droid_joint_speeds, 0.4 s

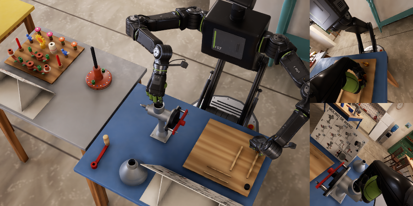R joints 105 39 -83 97 -104 78 -128, 552 -123 1068, 0 6 -100, 99 15 1, 0, tips 21 44 80, 17 48 125, 6 44 74, -10 40 67, -22 38 60. L joints 98 49 -123 71 -46 89 49, 435 335 823, 0 0 -100, 78 62 0, 6, tips 16 -34 124, 23 -57 124, 5 -54 124, -10 -41 57, -21 -40 52. Torso joints 357. Base. Camera 1481 428 2475, -51 -32 -80, -49 87 -3

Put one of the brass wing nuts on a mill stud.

[0.00, 0.00, 0.00, 0.00, 0.00, 0.00, 0.00, 1.00, 0.000, 0.000, 0.000, 0.000, 0.000, 0.000, 0.000, 0.000, 0.000, 0.000, 0.000, 0.000, 0.000, 0.000, 0.000, -0.01, 0.31, 0.13, 0.07, 0.40, -0.22, 0.46, 1.00, -0.003, 0.009, 0.004, 0.002, -0.005, 0.002, 0.000, -0.002, 0.001, 0.000, -0.004, -0.003, -0.001, -0.003, -0.003, 0.000, 0.000, 0.000, 0.000]
